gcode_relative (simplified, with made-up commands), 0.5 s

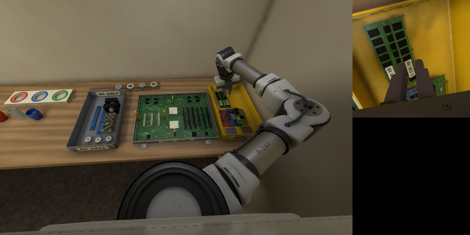R 778 -305 882, 1 -32 -95, 2 -95 32, 14. Base. Head -2 54. Camera 243 -3 1413, 58 -2 -81, -4 -100 0

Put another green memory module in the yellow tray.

G91 G1 X-54.0 Y83.4 Z20.2 A8.3 B0.3 C0.1 S14.3
